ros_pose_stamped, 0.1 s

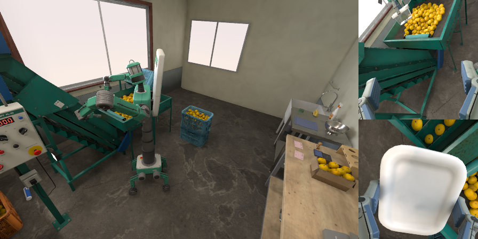R 495 -489 210, 3 21 -98, -13 -97 -21, 106. L 474 132 310, -1 -88 -48, -94 17 -30, 116. Base. Camera -59 1416 1045, -18 -83 -53, -98 16 7
right_pose: {position: {x: 0.4951, y: -0.4893, z: 0.2103}, orientation: {x: -0.992, y: 0.065, z: -0.009, w: 0.105}}
right_gripper: {position: 0.1061}
left_pose: {position: {x: 0.4742, y: 0.1317, z: 0.3102}, orientation: {x: 0.492, y: -0.706, z: 0.415, w: 0.293}}
left_gripper: {position: 0.1160}
base: {forward: 0.0000, left: 0.0000, turn_left: 0.000}

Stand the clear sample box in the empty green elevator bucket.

right_pose: {position: {x: 0.4943, y: -0.4862, z: 0.2126}, orientation: {x: -0.992, y: 0.066, z: -0.010, w: 0.104}}
right_gripper: {position: 0.0965}
left_pose: {position: {x: 0.4733, y: 0.1351, z: 0.3103}, orientation: {x: 0.492, y: -0.706, z: 0.417, w: 0.293}}
base: {forward: 0.0256, left: -0.0074, turn_left: 0.008}
